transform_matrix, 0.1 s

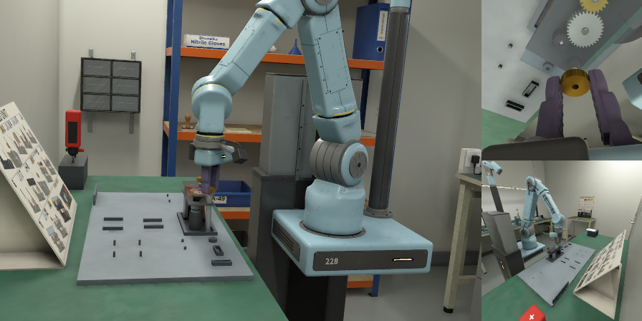R 139 -339 117, 0 0 -100, -74 67 0, 23. Base. Camera 1244 -527 383, -96 23 -18, 22 97 6
matrix: -0.670 -0.743 -0.001 0.139 -0.743 0.670 0.001 -0.339 0.000 0.001 -1.000 0.117; gripper: 0.023
base: 0.000 0.000 0.000

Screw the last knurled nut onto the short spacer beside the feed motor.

matrix: -0.943 -0.333 0.000 0.134 -0.333 0.943 0.001 -0.343 0.000 0.001 -1.000 0.116; gripper: 0.017
